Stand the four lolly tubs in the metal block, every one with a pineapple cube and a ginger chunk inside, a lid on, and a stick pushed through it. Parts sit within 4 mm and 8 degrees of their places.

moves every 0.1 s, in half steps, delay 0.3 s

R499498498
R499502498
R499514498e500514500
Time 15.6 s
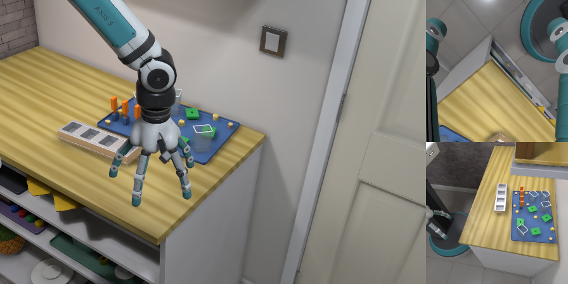C534 R483662451500600500420500560158t500410647i585472647m553573647r447573647l415472647e414526437

R499528498e497530500
R497540500e500542500
R499548498e506544500
R499550498e507544502
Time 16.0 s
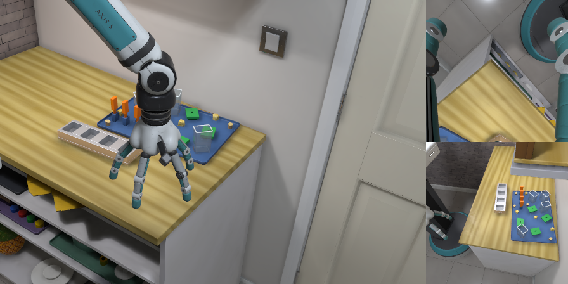C534 R483665451500600500420500560158t500410647i585472647m553573647r447573647l415472647e414527438

R499544498e503542500
R497540500e500540500
R497536500e497540500
R499538498e497542500
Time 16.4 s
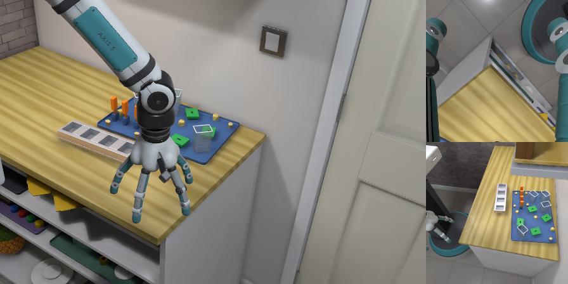C534 R483675451500600500420500560158t500410647i585472647m553573647r447573647l415472647e415537438

R499540498e500544500
R499542498e500542500
R499540498e500542500
R499538498e499542498
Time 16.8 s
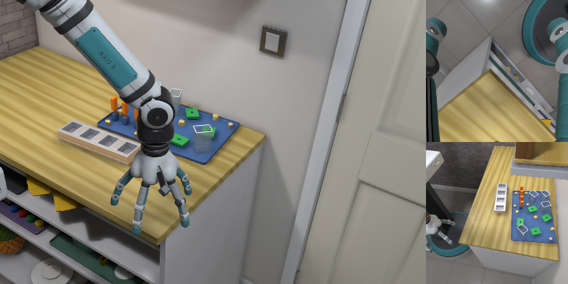C534 R483684451500600500420500560158t500410647i585472647m553573647r447573647l415472647e415545438

R499534498e494540500
R499524498e492532499
Re494516500
hold
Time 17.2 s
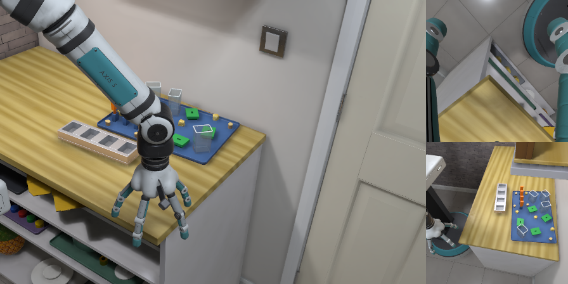C534 R483693451500600500420500560158t500410647i585472647m553573647r447573647l415472647e415555438

hold
hold
hold
B501499501
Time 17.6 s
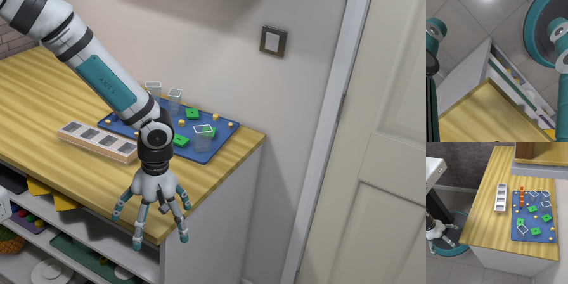C534 R483695451500600500420500560158t500410647i585472647m553573647r447573647l415472647e414559437

B506494508
B517486521
B529476536
B539468547
B544464554
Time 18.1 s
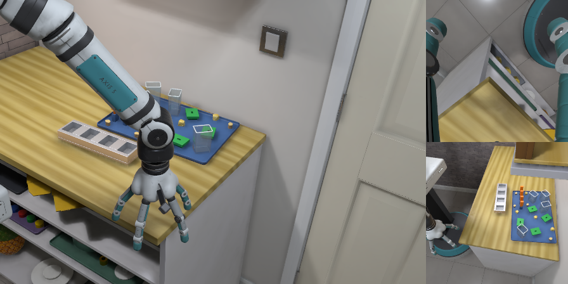C534 R484694452500600500419500559158t500410647i585472647m553573647r447573647l415472647e415559438

B545463556
B542466552
R496498500 B535472543
B524480531
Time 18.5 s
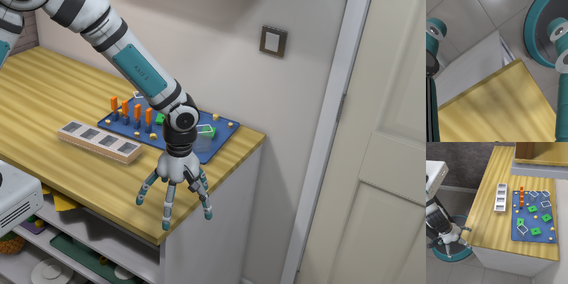C534 R497695472500600500412500548158t500410647i585472647m553573647r447573647l415472647e431559449

B511490516
hold
hold
hold
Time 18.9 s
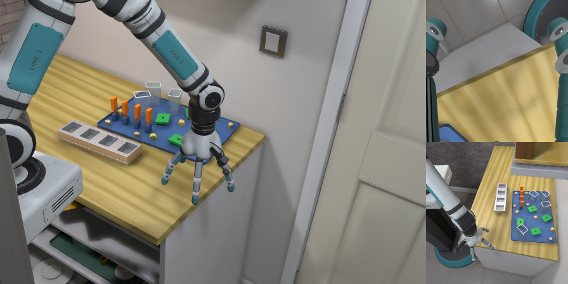C534 R509695495499600499407500536158t500410647i585472647m553573647r447573647l415472647e445559463

hold
hold
hold
hold
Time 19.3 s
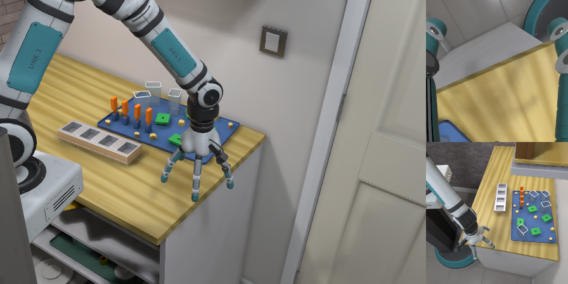C534 R507695495500600500407500536158t500410647i585472647m553573647r447573647l415472647e445559463

R493498508500504500500t500501500i499500500l501500500
R488498521500510500500t500504500i496501500m498497500r502497500l504501500
R476506544500520500500t500507500i493502500m496494500r504494500l507502500
R469516561500530500500t500510500i491503500m494492500r506492500l509503500
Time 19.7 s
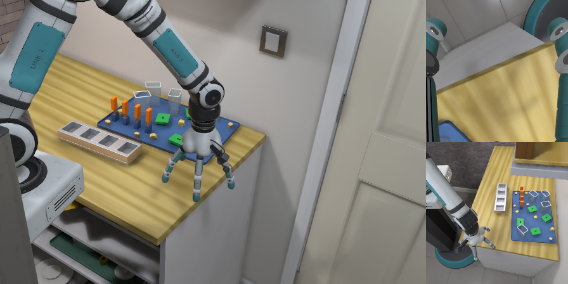C534 R508695496500600500407500536158t500410647i585472647m553573647r447573647l415472647e445559464

R463522572500534500500t500510500i490503500m494491500r506491500l510503500
R462522575502536499500t500509500i490504500m494491500r506491500l510504500
R460522576502536499500t500506500i490504500m494491500r506491500l510504500
R460522576502536499500t500505500i490504500m493491500r507491500l510504500
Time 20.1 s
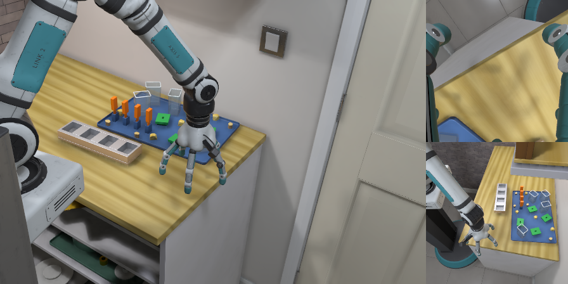C534 R504696504500600500413500549149t500417647i578474647m549567647r451567647l422474647e445559468

R462522575502536499500t500505500i490503500m493491500r507491500l510503500
R463522572501536502500t500506500i491503500m494492500r506492500l509503500
R466520564501536502500t500508500i496501500m498497500r502497500l504501500
R470516555502536499500t500508500i496501500m498498500r502498500l504501500
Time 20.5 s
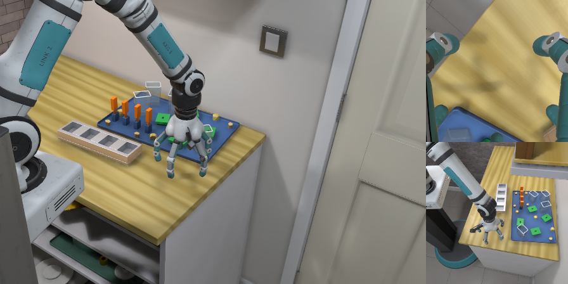C534 R496702521501600500428501570125t500427647i566479647m541556647r459556647l434479647e445563477

R476512544502534499500t500500499i495501500m497496500r503496500l505501500
R480510538502530499500t500510500i478507497m486481497r514481497l522507497
R481514540500518500500t500499500i500500499m500499500r500499500l500500499
R479514540t500503500i504499500m503504500r497504500l496499500
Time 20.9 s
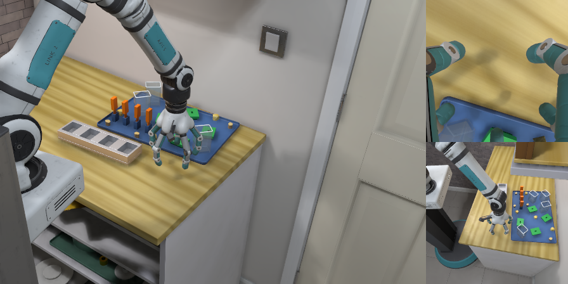C534 R489706535501600500450501586109t500436647i559481647m536550647r464550647l441481647e444567485

R486510526t500503500i507498501m505507501r495507501l493498501
Rt500501500i505498501m503505500r497505500l495498501
R501498497503500501500i503499500l497499500
hold
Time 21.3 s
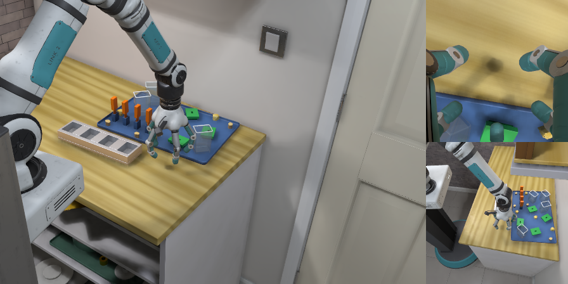C534 R484709544501600499462501593097t500439647i552483646m532544647r468544647l448483646e443570491

hold
hold
hold
R498498496
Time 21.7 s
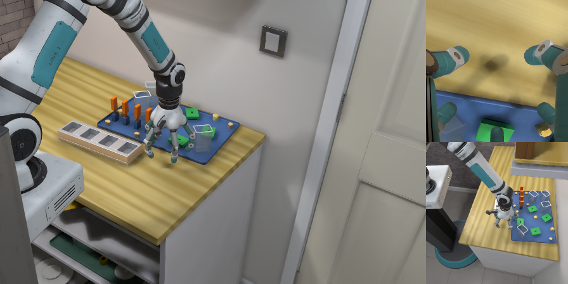C534 R484710545500600500462500593103t500440647i557482647m535548647r465548647l443482647e443570492

hold
hold
R501498497
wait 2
R502516499
R502536499
R502542499
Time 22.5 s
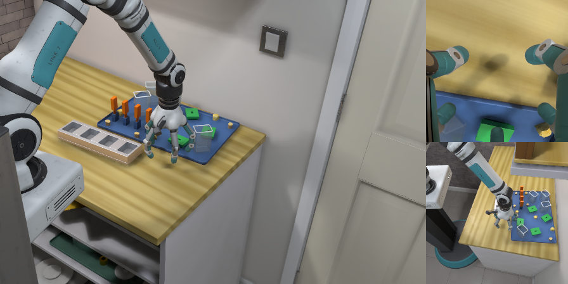C534 R484710545500600500462500593104t500440647i557481647m535548647r465548647l443481647e443570491

R501534497
R497520495
R494506492
R491498484
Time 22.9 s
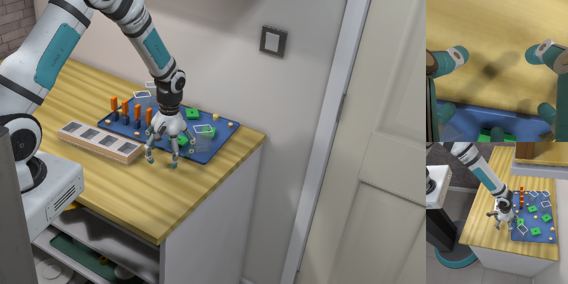C534 R484716545500600500462500593104t500440647i557481647m535548647r465548647l443481647e445573494

R488498479
R487498477
R486498475r502498500
R486500474r505495500
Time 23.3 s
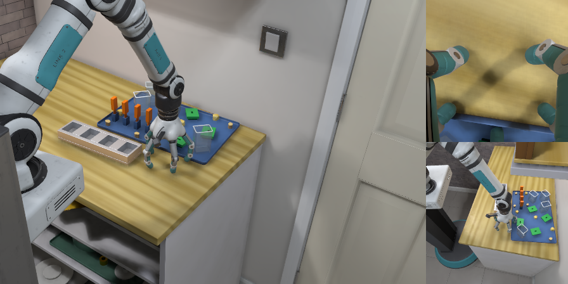C534 R483718544500600500462500593104t500440647i557481647m535548647r465548647l443481647e446574495

R483500473r507493500
R482502471r509491500
R486504474r510490500
R491500484r510489500
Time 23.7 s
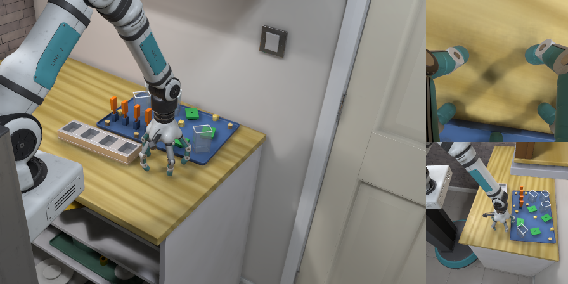C534 R481718540501600501462499593109t500440647i557481647m535548647r459555646l443481647e445572493

R497494495r510488500
R501472502r511488500
R503452503r510488500
R503460501r502497500
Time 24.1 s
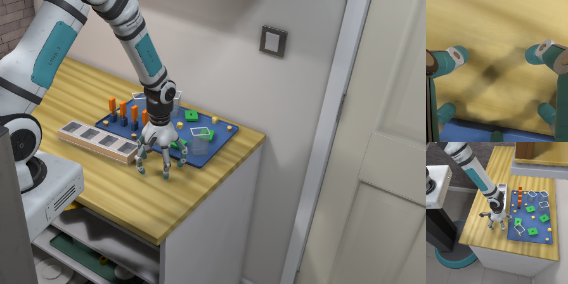C534 R478718536501600502462499593108t500440647i557481647m535548647r461553646l443481647e444570491

Rr496504501
R500498500r494506501
Rr496505500
hold
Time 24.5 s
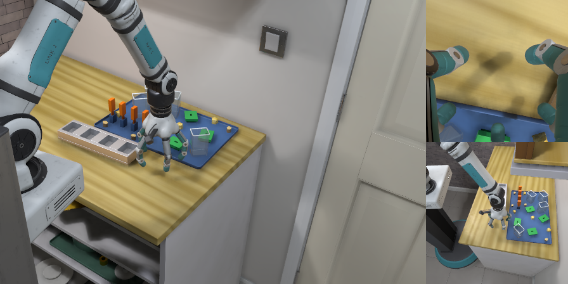C534 R479711537500600500462500593098t500440647i557481647m535548647r471542646l443481647e441567488

hold
R496476515t500501500i498501500m499499500r501498500l502501500
R489452534t500505500i495502500m497496500r503495500l505502500
R479436556t500508500i492503500m495493500r505493500l508503500
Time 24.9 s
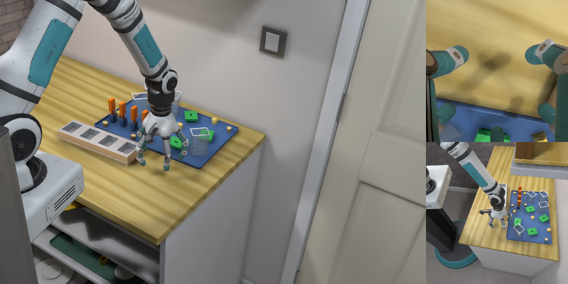C534 R479711537500600500462500593103t500440647i557481647m535548647r465548647l443481647e441567488

R474434572500498500500t500511500i490503500m494491500r506491500l510503500
R471446581500488500500t500511500i489503500m493490500r507491500l511503500
R472462583500478500500t500511500i489504500m493490500r507490500l511504500
R469480589500474500500t500504499i495502499m497496499r503496499l505502499
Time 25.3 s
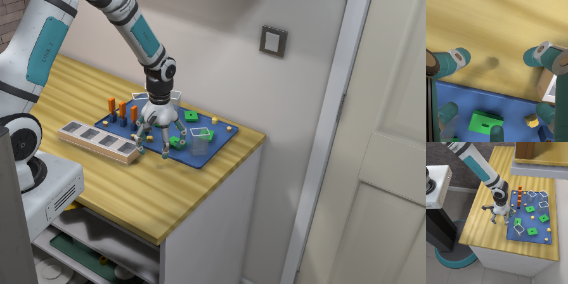C534 R477703544500600500462500593095t500444647i553483647m533545647r468544647l447483647e437565487

R466488597500472500500t500515496i480506494m488483494r512483494l520507494
R464492603500470500500t500503500i498500500m499498500r501499500l502500500
R465494602500470500500t500501500i499500500m499499500r501499500l501500500
R465494602501472502500t500497502i505499503m503505503r496505503l495498503
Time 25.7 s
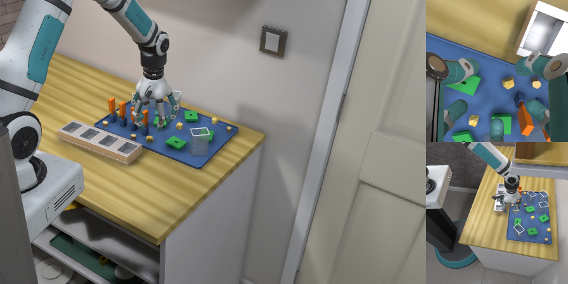C534 R470694562501600500451501587070t500456647i542487647m525535647r475534647l458487647e433567493

R466494599501472502500
R470494589502468499500i501500501m501501501
R473496576502468499500
R477496564503480501500
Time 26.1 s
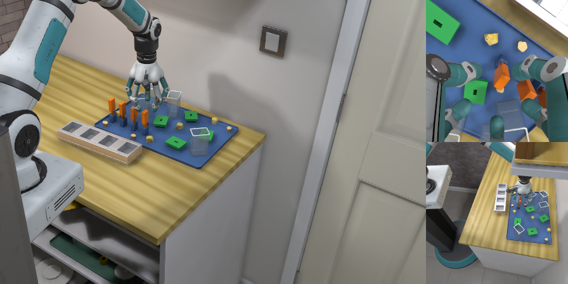C534 R463693585501600499433501574062t500460646i537488646m522531646r478531646l463488646e431576505

R481498555
R490498531
R498500510
R501498497
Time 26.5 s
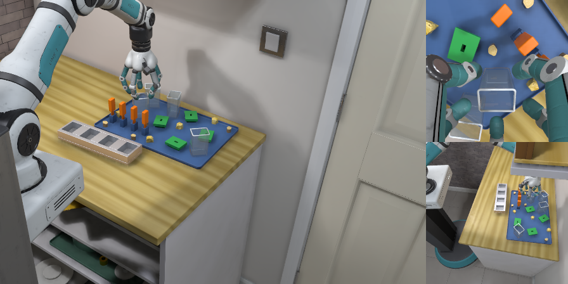C534 R456692602501600499419501559064t500460647i538488647m523532647r476532647l462488647e429586514

R502498495500500500500
hold
hold
R502516499
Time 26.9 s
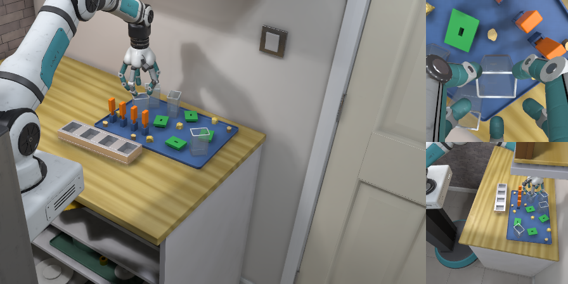C534 R455693607501600500419501559064t500460647i538488647m523532647r476532647l462488647e429589517

R504532500t500502500i498500500m499498500r502498500l502501500
R504540498t500506500i495501500m497495500r504496500l505502500
R502534499l505502500
R501522497t500506500i495502500m496495500r503495500l505502500
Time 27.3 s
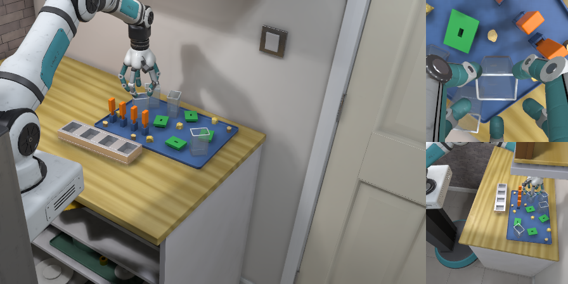C534 R455695607501600499419501559063t500460647i538488647m523532647r476532647l462488647e429590517

Rt500506500i495502500m499500500r503495500l501500500
Rt500506500i495502500r503495500
Rt500506500i495502500r503495500
Rt500500499i495502500r501499500
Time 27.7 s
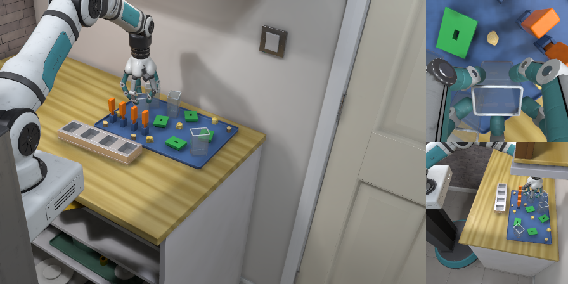C534 R455701607501600499419501559052t500467647i533489647m522529647r480527647l466489647e430594519

Ri495502500m499499499
Rt500503499i498501499m498497499r502497498l503501499
Rt500508498i494502497m495493497r506492496l508503497
Rt500511497i489504494m492489495r509488494l514505495
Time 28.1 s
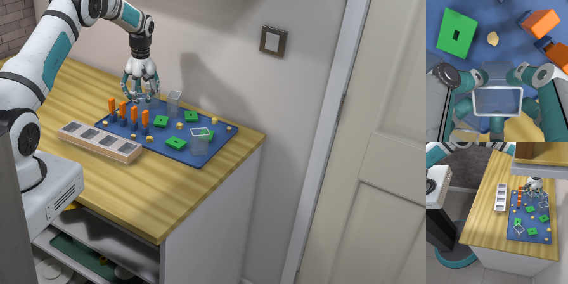C534 R456701607501600499419501559049t500470647i528491647m522530647r482525648l465489647e430594519

Rt500512495i486505493m490487494r511486493l516505494
hold
Rt500510496i489506495r510485493
R500496496i490506495r509486493
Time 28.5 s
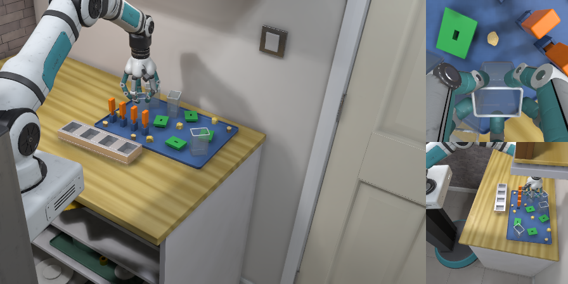C534 R455701607501600499419501559046t500473646i526491646m521528646r482525647l467489647e430594519

Ri491507496m489487494
R501496497
hold
hold
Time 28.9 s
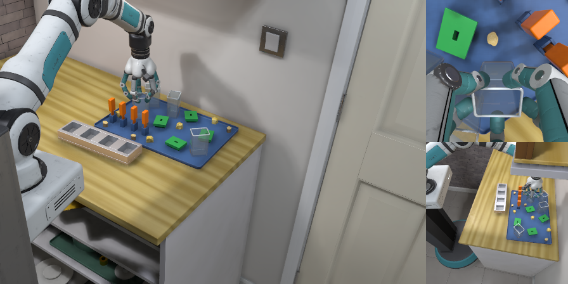C534 R455701607501600499419501559046t500473646i524490645m521528646r482525647l467490647e430593519

Ri491508495m490488494
R501482497
R501456497
R499426494i492508495
R494404492
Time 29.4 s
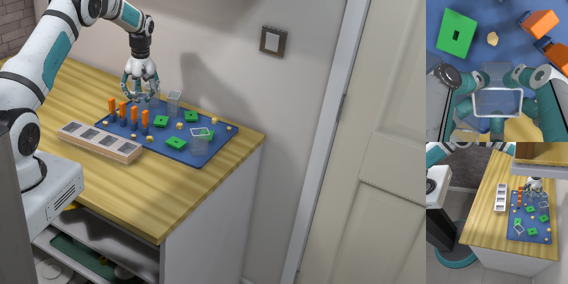C534 R455701607501600499419501559046t500473646i524491646m521528646r482525647l467489647e430593519

R484404485501500502500
R471420476501498502500i493508496l515505494
R463446468502488504500
R461466467501476506500
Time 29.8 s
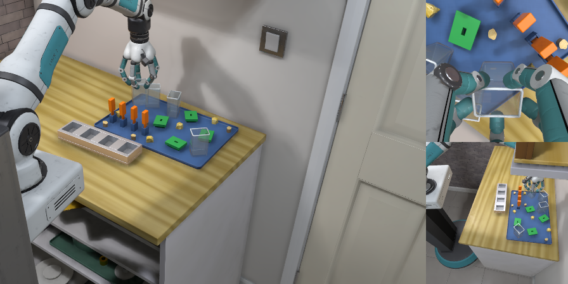C534 R454685606501600500419501559046t500473646i525491645m521528646r482525647l467489647e428587515

R458482462501468511500
R450490455501464511500
R441496448502464510500
R433498445502464510500i493509496
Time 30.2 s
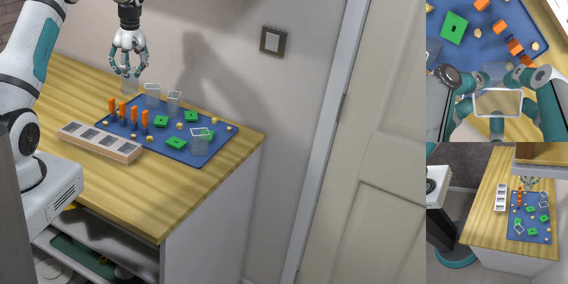C534 R446675600497600501413497549046t500473646i525491645m521529646r482525647l467489647e425577508

R432500443502464510500
R432500443502464510500
R435502446501464513500
R442504452501464511500
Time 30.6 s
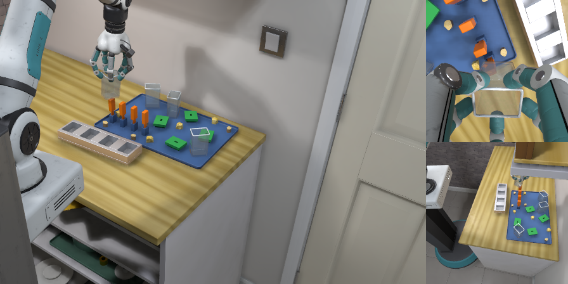C534 R433674590490599501403490524046t500473646i525492645m520529646r482525647l467489647e421569500

R453506460502466510500t500510495i493508497m490488494l514506494
R463510467502466510500
R466522469502474508500
R463540468500488504500
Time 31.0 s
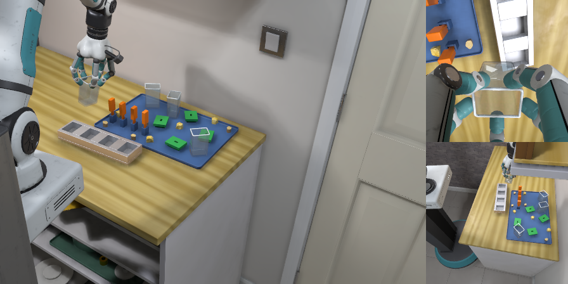C534 R419675579483599498402483498046t500473646i525492645m520529646r482525647l467489647e416563493

R467554471
R480560481
R493548490
R500522496
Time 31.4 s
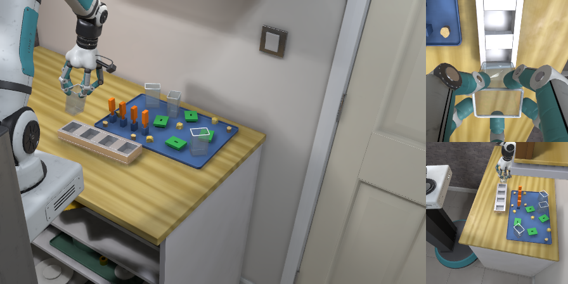C534 R411682573479598496404479483046t500474646i525492646m521529646r482525647l467490646e414562492

hold
hold
hold
R499504498
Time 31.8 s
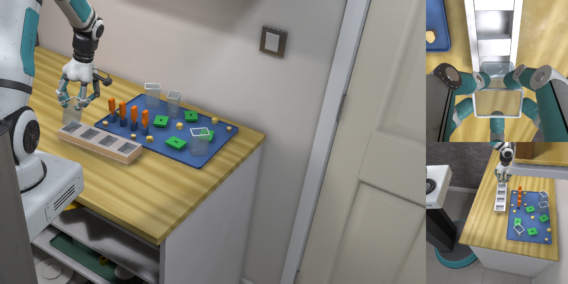C534 R409691571479598496404478483046t500474646i525492646m521529646r482525647l467490646e414564495

R499512498501498502500
R499514498
R504510498
R509506500
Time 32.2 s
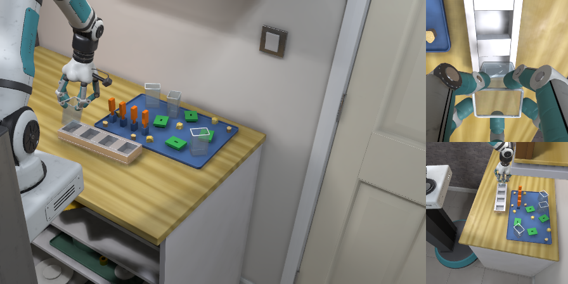C534 R409691571479598496404478483046t500474646i525492646m521529646r482525647l467490646e414564495

R512502501
R509500500
R504502498
R497506497500500496500
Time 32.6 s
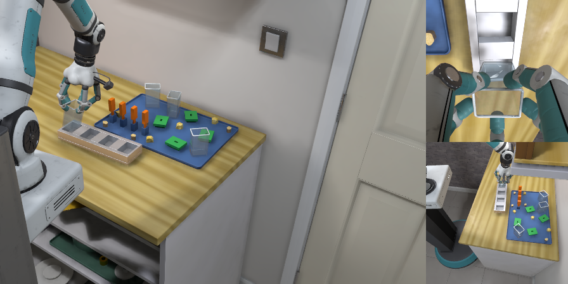C534 R410694572478597496404478482046t500474646i525492646m521529646r482525647l467490646e414566497

R491510495502500490500
R486514493503500483500
R483516492505500478500
R481516493504500476500
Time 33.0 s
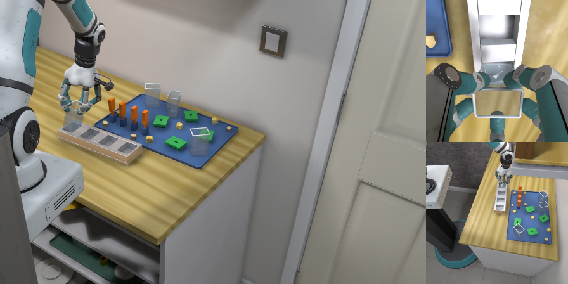C534 R410695572480598496404480482046t500474646i525492646m521529646r482525647l467490646e415566498

R481512493504500476500
R489508494504500485500t500509496i494508496m489488494r510485493l514506495
R497500497502500495500
hold
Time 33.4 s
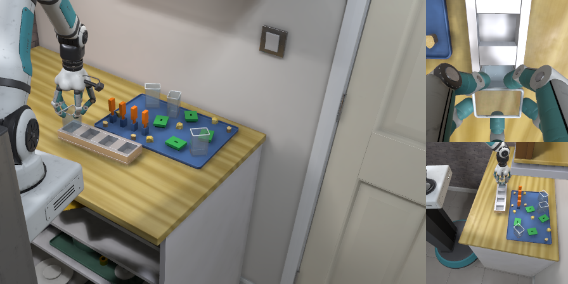C534 R407699571495600499402495482046t500474646i525492646m521529646r482525647l467490646e410566498

hold
R501500497t500507497i495505498m492491496r508488495l511505496
Rt500502499i498502499m497497499r503496498l504502499
R501500497t500499500i501500500m500501500r500501500l499500500
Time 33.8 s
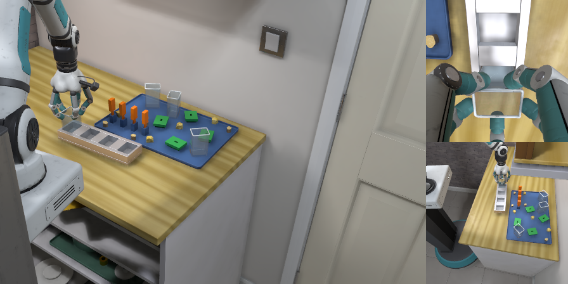C534 R406699571500600500402500482046t500474646i525492646m520529646r482525647l467490647e407566497

hold
R501498497t500499500i501500500m500501500r499500500
R501494497t500499500i501500500l499500500
R501488497t500497500i503499500m502502500r498502500l497499500
R501480497t500491500i509498500m505505499r496505499l494497499
